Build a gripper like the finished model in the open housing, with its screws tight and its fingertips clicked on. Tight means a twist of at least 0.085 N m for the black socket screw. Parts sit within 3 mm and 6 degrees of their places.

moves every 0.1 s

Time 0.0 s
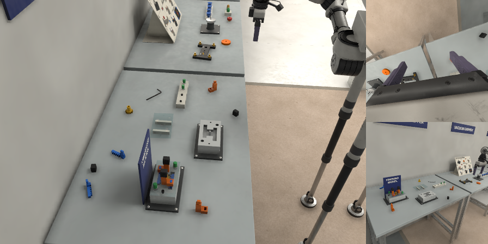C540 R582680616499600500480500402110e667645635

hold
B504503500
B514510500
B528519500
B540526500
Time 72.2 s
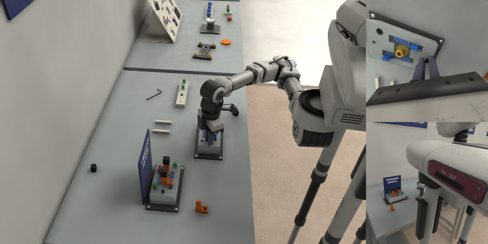C540 R522726485500600500544500410009e594678538

hold
R500500500500504500500
R500500500501523500500
R500500500501544500500
R500500500501557500500
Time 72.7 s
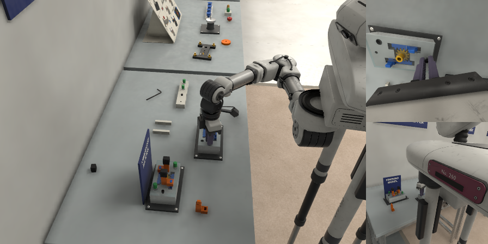C540 R522726485500600500516500401009e594677538

R500500499500559500500
R500500499500560500500
R500500499500560500500e501495500
R500500499501560500500
R500500499501559500500
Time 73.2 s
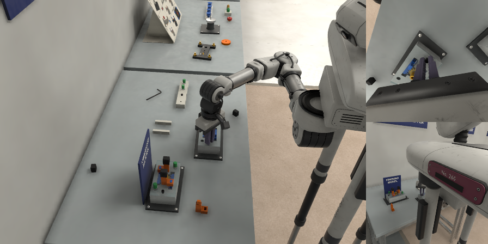C540 R522726485500600500423500437009e594673538

R500500499501559500500
R500500499500559501500e502496500
R500500499500560501500
R499500499500560501500
R499500499500560500500
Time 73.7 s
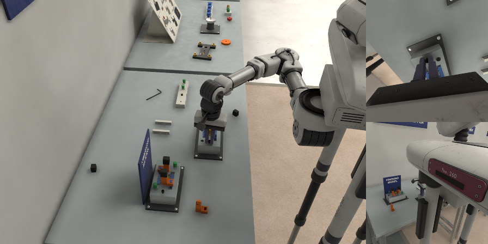C540 R522726485500600500406500535009e595669538

R499500499501559500500
R499500499501559501500
R499500499501559501500
R499500499500560501500
R499500499500560501500
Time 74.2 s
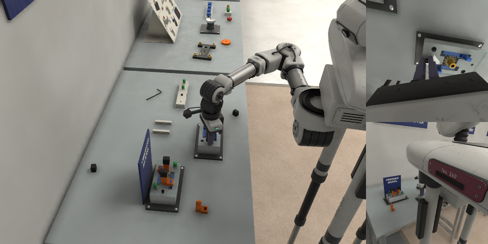C540 R522726485501600500482500598009e595664538

R498500500501560501500e501492499
R498500500501559501500
R498500500501560500500
R498500500501560500500
R498500501501560501500
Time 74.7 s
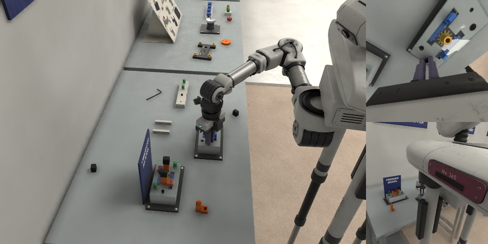C540 R522726484501600500576500565009e595659537

R498500501501560501500
R499500501501560501500e500488497
R499500501501559500500
R499500501501559500500
R499500501501556500515
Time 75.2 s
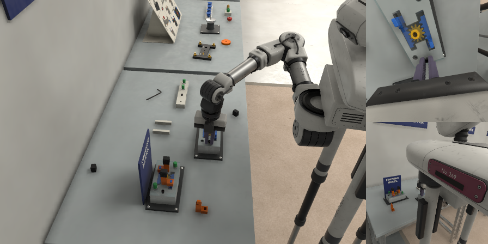C540 R522726484500600500595500468009e595652535

R499500501501537501509
hold
R500500501500503500500
R500500501
hold
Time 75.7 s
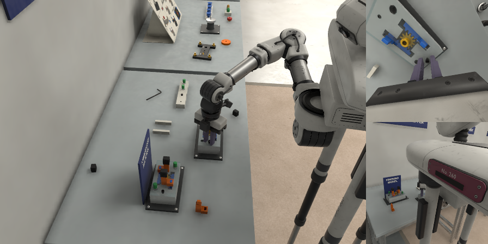C540 R522726485500600500579500438018e595649534

hold
hold
R500500500500476500500
R500500500500453500500e501514504
R500500499500441500500
R500500500500441500500
